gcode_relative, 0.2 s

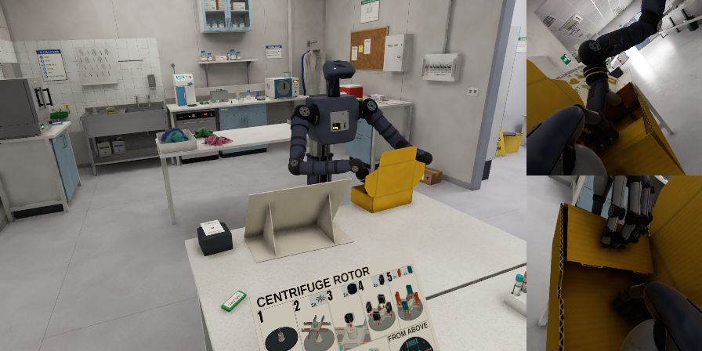R 522 -33 16, -4 4 -100, 53 85 1, 83, tips 15 -2 125, 21 95 125, 4 96 124, -13 97 121, -27 94 107. L 499 103 64, 3 -47 -88, -7 88 -47, 50, tips 15 -16 124, 21 -82 125, 4 -80 124, -12 -78 122, -27 -80 109. Base. Camera 1778 -1068 726, -89 31 -34, 34 94 -5

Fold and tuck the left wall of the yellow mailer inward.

T1 G91 G1 X0.0 Y0.0 Z0.0 A0.0 B0.0 C0.0 S81.6
T2 G91 G1 X0.4 Y0.4 Z-6.3 A6.7 B0.2 C0.0 S43.9
T2 M100 (thumb) 0.8 -2.3 0.0
T2 M100 (index) 0.0 1.3 0.0
T2 M100 (middle) 0.0 1.0 0.3
T2 M100 (ring) 0.0 1.3 0.0
T2 M100 (little) 0.3 1.5 0.0
